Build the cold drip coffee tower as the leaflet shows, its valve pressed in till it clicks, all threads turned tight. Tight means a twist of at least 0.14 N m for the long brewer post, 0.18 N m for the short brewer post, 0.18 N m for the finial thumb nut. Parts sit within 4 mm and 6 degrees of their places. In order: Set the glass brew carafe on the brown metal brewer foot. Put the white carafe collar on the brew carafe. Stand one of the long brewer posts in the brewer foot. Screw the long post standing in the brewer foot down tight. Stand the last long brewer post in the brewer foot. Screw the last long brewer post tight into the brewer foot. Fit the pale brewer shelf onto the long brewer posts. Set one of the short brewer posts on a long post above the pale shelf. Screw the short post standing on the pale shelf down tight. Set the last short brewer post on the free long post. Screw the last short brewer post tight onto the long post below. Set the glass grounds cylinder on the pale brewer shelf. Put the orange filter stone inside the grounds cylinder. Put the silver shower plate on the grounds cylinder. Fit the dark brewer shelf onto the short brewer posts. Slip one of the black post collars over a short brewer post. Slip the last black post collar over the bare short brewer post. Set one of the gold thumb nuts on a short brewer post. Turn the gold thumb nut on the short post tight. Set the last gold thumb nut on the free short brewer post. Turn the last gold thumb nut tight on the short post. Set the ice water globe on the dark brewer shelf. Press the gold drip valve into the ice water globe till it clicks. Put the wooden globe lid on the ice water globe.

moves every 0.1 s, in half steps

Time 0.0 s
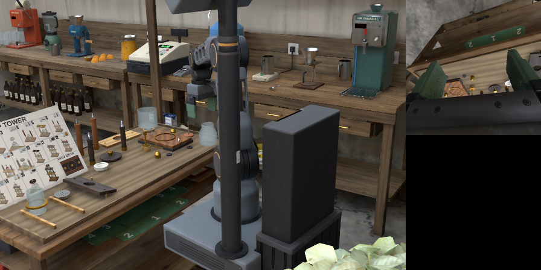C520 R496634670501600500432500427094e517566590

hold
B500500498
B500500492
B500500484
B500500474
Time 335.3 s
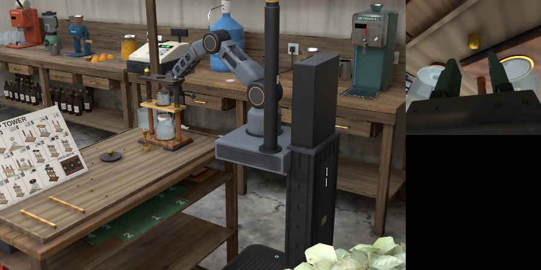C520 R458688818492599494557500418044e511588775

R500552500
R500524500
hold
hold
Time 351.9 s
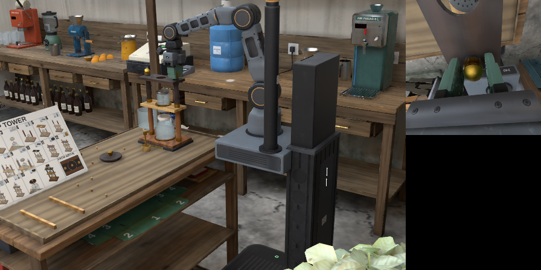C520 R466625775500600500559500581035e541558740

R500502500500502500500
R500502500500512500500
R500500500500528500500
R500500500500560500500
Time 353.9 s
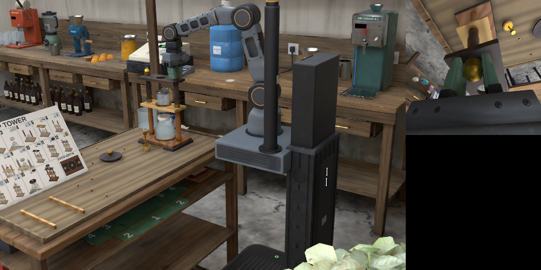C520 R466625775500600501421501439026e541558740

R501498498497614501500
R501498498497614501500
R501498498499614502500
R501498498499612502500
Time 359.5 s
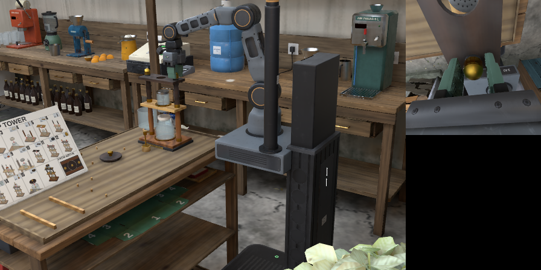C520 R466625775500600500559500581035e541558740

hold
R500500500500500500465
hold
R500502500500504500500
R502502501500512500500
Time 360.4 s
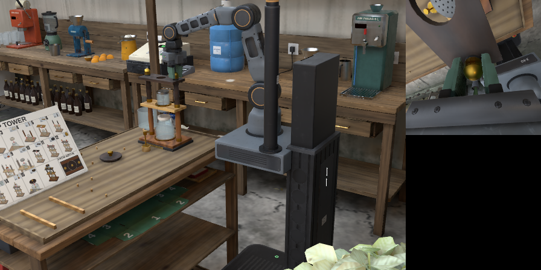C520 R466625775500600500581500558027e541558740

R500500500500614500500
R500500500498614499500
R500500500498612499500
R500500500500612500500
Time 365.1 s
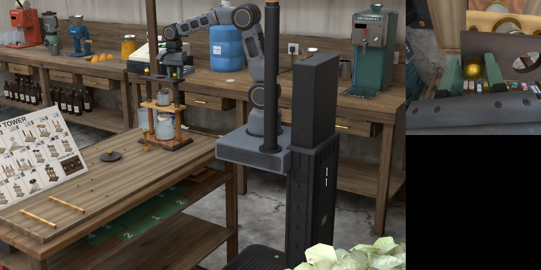C520 R466625775500600500404500529035e541558740

R500500500500390500500
R500500500500390500500
R500500500500390500500
R500500500500398500500
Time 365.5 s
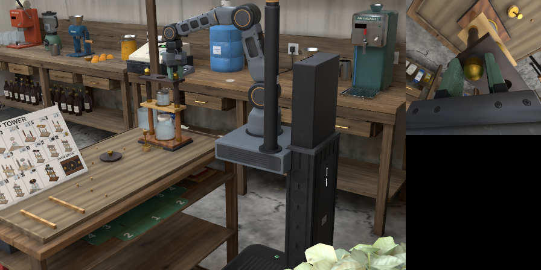C520 R466625775500600500412500452035e541558740

R500500500500434500500
hold
R500500500500496500500
hold
R500500500500500500465
hold
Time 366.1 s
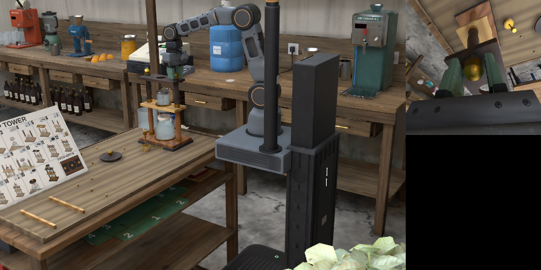C520 R466625775500600500424500435035e541558740

R500500500500504500500
R500500500500512500500
R500500500500526500500
R500500500500554500500
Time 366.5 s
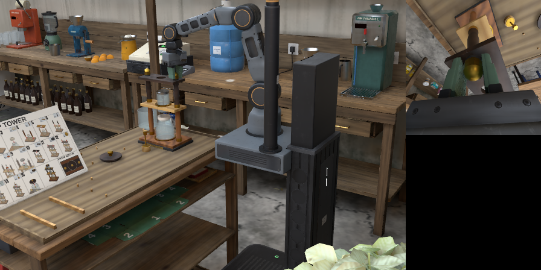C520 R466625775500600500418500443027e541558740

R500500500500582500500
R500500500500594500500
R500500500500598500500
R500500500500598500500
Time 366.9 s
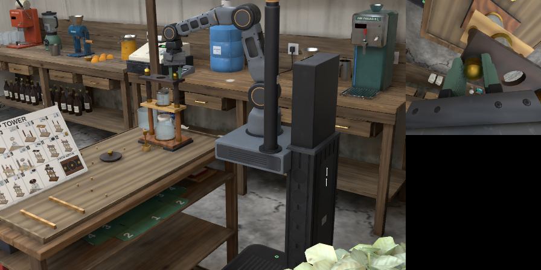C520 R466625775500600500400500503027e541558740

R502500501500598500500
R502500501500598500500
R500500500498598499500
R500500500498598499500
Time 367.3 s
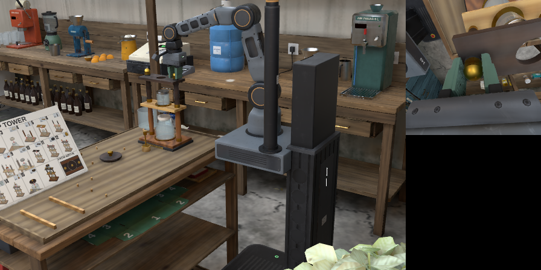C520 R466625775500600500427500568027e541558740

R502500501500600500500
R502500501500602500500
R500498500500594500500
R500498500500560500500
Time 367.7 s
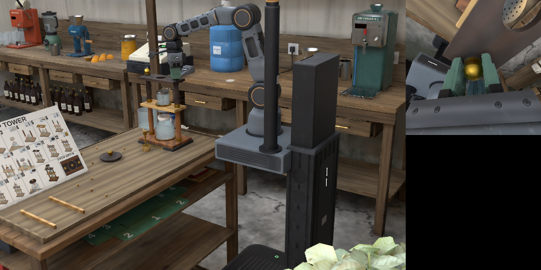C520 R466625775500600500487500599027e541558740

hold
hold
hold
R500500500500504500510
hold
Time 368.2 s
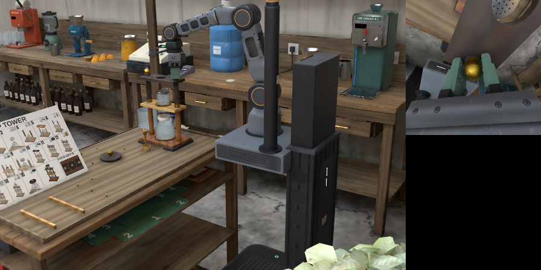C520 R466625775500600500496500600027e541558740

hold
hold
hold
hold
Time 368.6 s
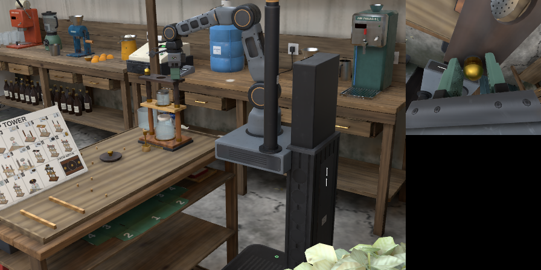C520 R466625775500600500498500600037e541558740

R500494500
R500488500
R500472500
R500452500
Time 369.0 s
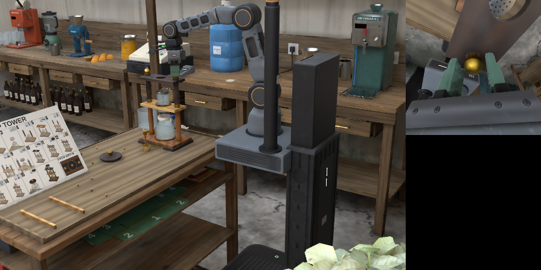C520 R466621775500600500498500600037e541558740

R495442522499502502500
R487448562499504502500
R478464599498508504500
R474478619500510504500
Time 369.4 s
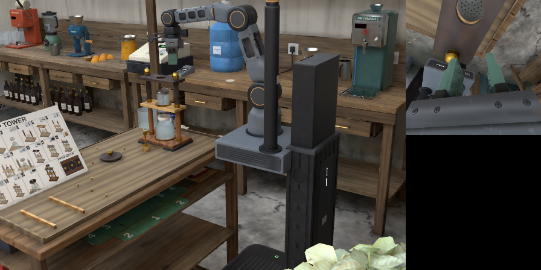C520 R463611790498600500502501600037e537560744

R472496623501512507500
R466518620501514507500
R457544612501516507500
R452568597503516508500
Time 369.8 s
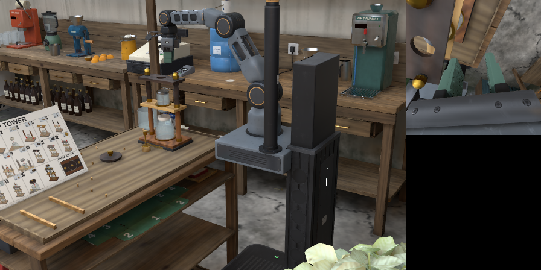C520 R455616814493600500513500599037e525568758

R451588579502518510500
R451602564502518510500
R450610553503518508500
R449614544503516508500
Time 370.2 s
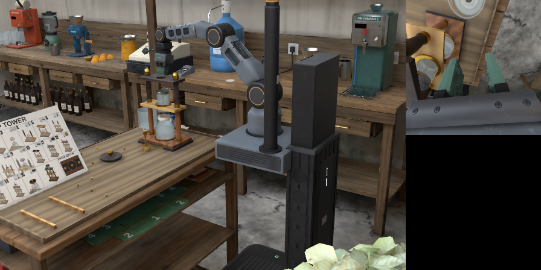C520 R447634826488599503524500597037e516580769

R451614540503516508500
R451616540503516508500
R451614538503514508500
R452610536503510508500
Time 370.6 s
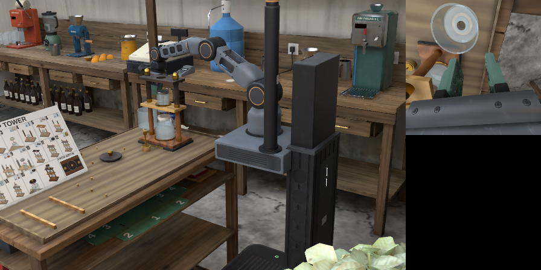C520 R435661836483598506535500594037e507595777

R461594531502508505500
R474568521501506503500
R485538511
R492514503
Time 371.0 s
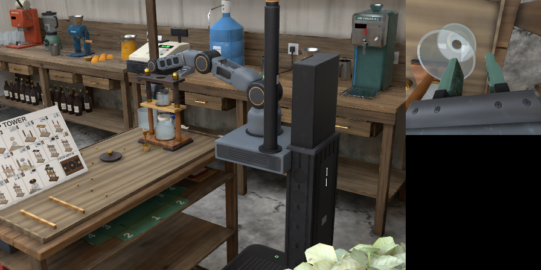C520 R430673840482598507538500592037e502610781

hold
hold
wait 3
R500502500
hold
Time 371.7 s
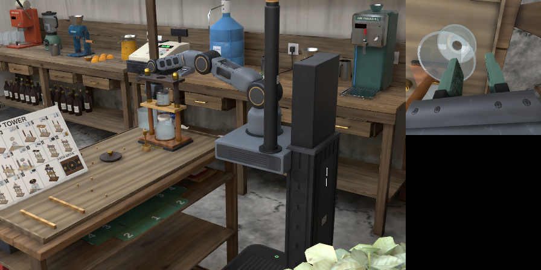C520 R430673840482598508538500592037e502611781

hold
hold
R497514501500500500497
R495528502
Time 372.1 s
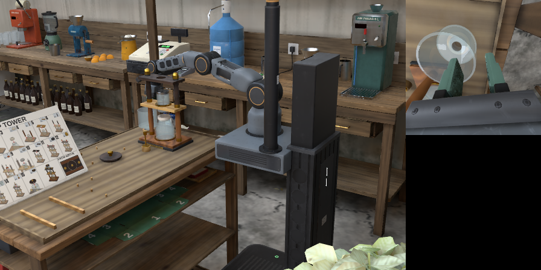C520 R430675840482598507538500592037e502611781

R492538503
R493540501
R495534502
R496522500
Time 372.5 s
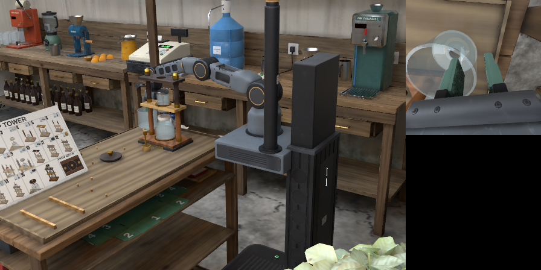C520 R429682840482598507538500592034e500618782

R497510501
hold
hold
R502500501500500500492
hold
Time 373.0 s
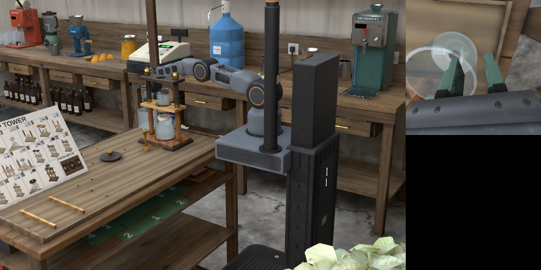C520 R428683840482598507538500592034e500619782

R500500500500500500492
hold
hold
R500500500500500500492
hold
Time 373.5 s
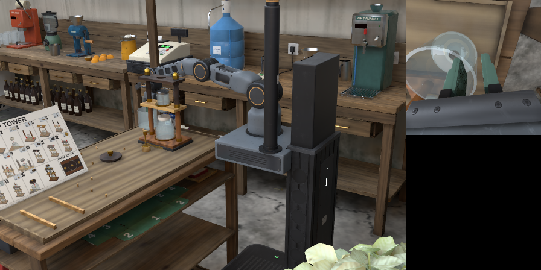C520 R428684840482598507538500592026e500619782

R500500500500500500492
hold
R500498500500500500492
hold
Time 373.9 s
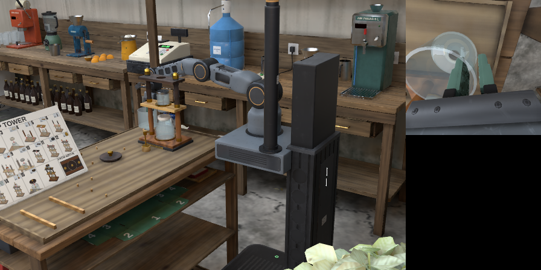C520 R428683840482598507538500592018e500619782

hold
hold
hold
hold
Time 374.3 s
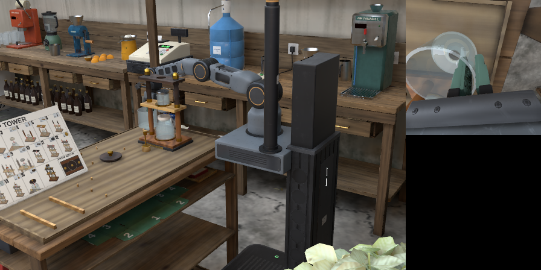C520 R428683840482598507538500592010e500619782

R500500500500500500496
hold
hold
hold
R501494498500500500497
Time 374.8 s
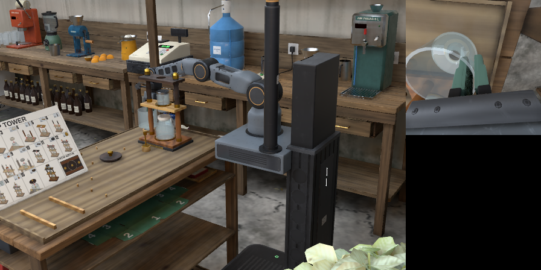C520 R428683840482598508538500592008e500619782

R503484499
R510462498
R521440496
R540416493
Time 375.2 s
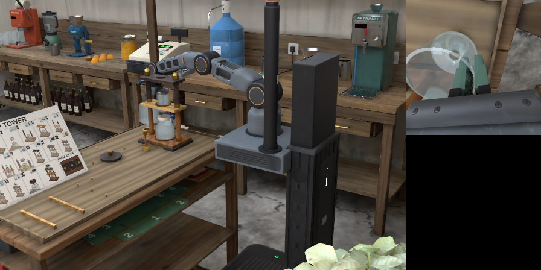C520 R431674840482598508538500593007e502611781

R552400489500498500500
R560394486500496500500
R561394484500494500500
R562394487498494499500
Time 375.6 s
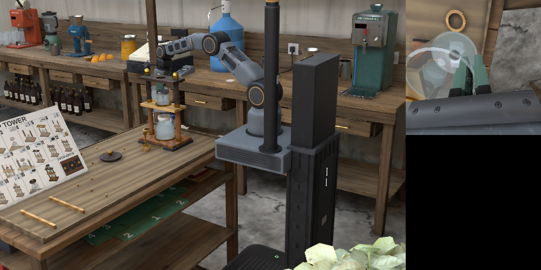C520 R444653837481598508535499594007e511590776

R562394487498494499500
R560396486498494499500
R559396484500494500500
R556394480500494500500
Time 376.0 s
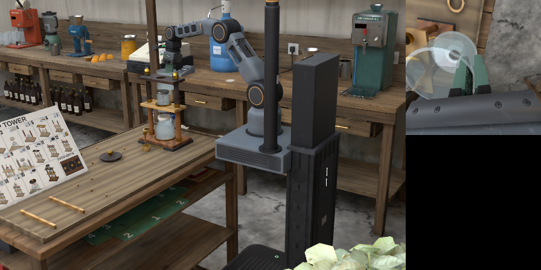C520 R456631834481598507531499595007e522576770

R552392474498494499500
R544392462498494499497
R532396450498494499500
R512406431500494500500
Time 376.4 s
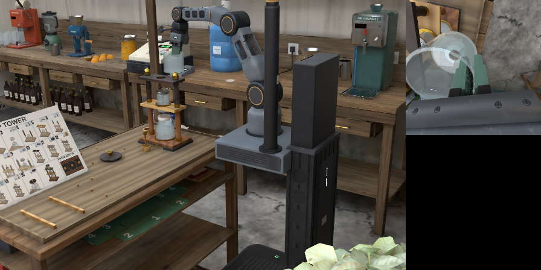C520 R465611827481598506527500596007e531567761

R492420416500494500500
R477442406498494499500
R471466410
R477496436
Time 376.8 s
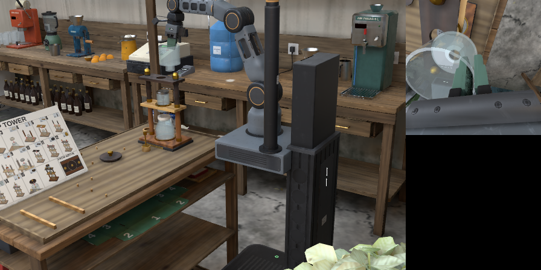C520 R460599806481598505524499597007e534562752

R488516467499498502500
R496516490
R499506497
hold
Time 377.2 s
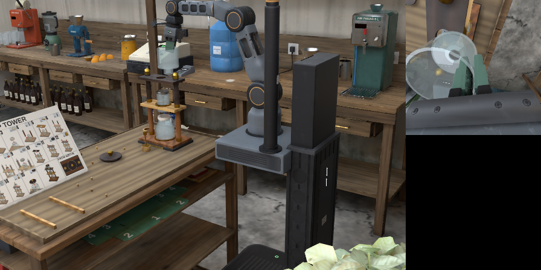C520 R459602804480598505523500597007e535561750

R500498500498500499500
hold
hold
R490500493
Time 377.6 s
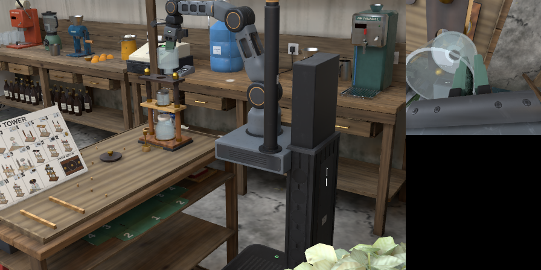C520 R459601804481598505523500597007e535561750

R478502486
R467506480498500499500
R464506476
R473506482
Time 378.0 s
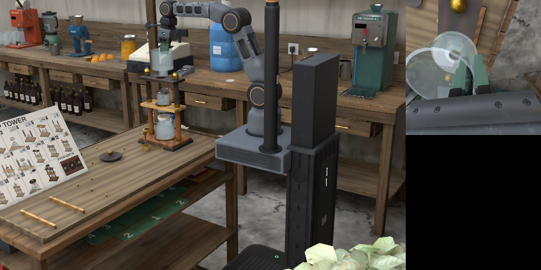C520 R452603800481598504523501597007e532563750

R485506489
R494508498
R500510500
R500512500498500499500
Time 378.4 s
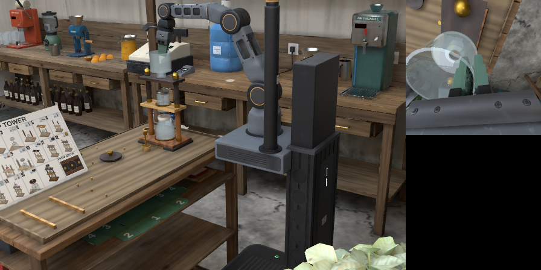C520 R451605799481598504523500597007e531563750

R500510500
R500506500
hold
hold
R500508500
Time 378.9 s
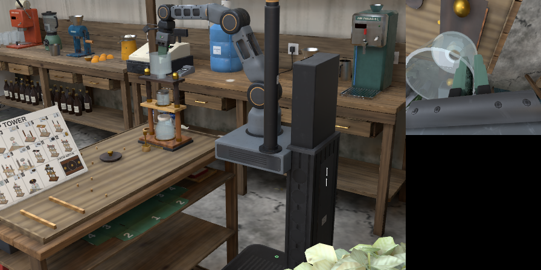C520 R451606799482598504523501597007e530563750

R500518500
R502524501
R502524501
R500518500
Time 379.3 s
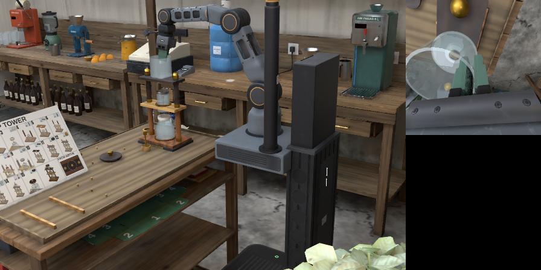C520 R451611799482598504523501597007e531563750

R500512500
hold
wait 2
R500502500500500500527
hold
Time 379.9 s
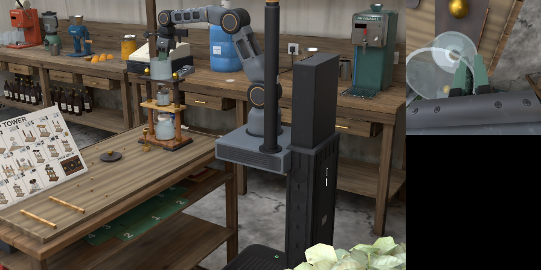C520 R451612799482598504523501597007e531563750

hold
hold
hold
hold
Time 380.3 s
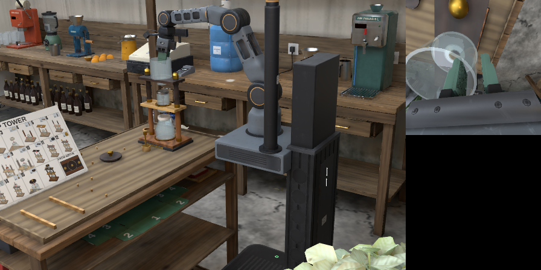C520 R451613799482598504523501597030e530563750

hold
hold
R500498500
R500492500
R500482500
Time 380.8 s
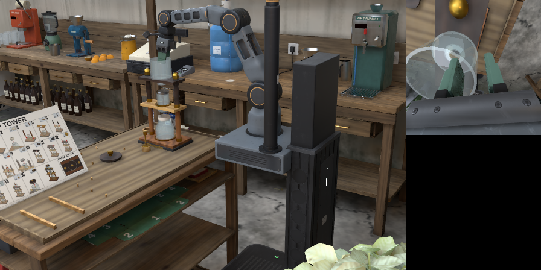C520 R451612799482598504523501597034e531563750

R500464500
R500448494500498500500
R494440467499490497500
R486442435500480494500
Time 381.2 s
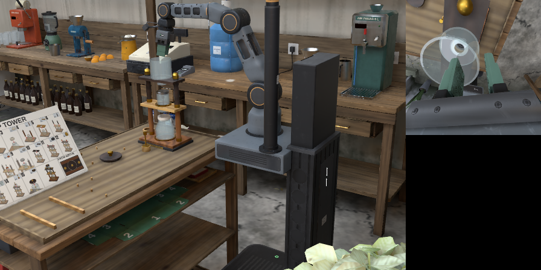C520 R451602796482598503520501598034e530563750

R478456404500468489500
R475474385499456487500
R473500384500448485500
R470530392503444484500
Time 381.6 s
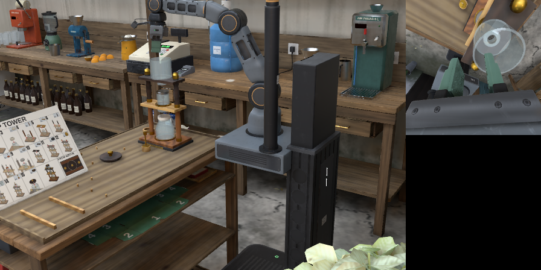C520 R446596774491600499491500600034e527563744

R470568418503440482500
R471598446505438483500
R476616475506438485500
R480620491507442488500
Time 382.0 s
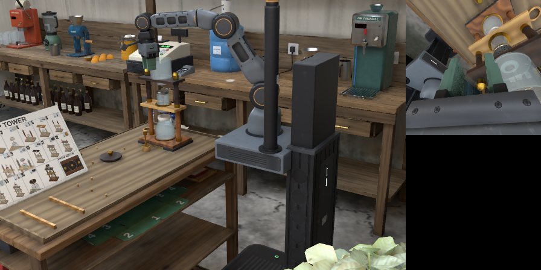C520 R440612762502600502453500588034e520566741

R480622502508446492500
R478624506506448496500
R480622507503456499500
R480620507500466500500
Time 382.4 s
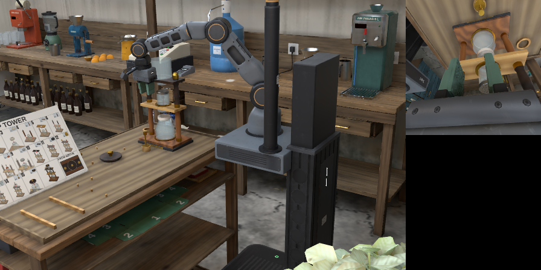C520 R435641762506599508420500561034e512571741

R480622507500480500500
R480622507
R481618505
R483608504
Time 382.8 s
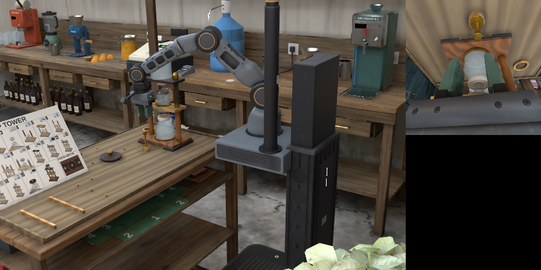C520 R431667763506599509415500553034e502581743

R488582503
R492552503
R495524502
hold
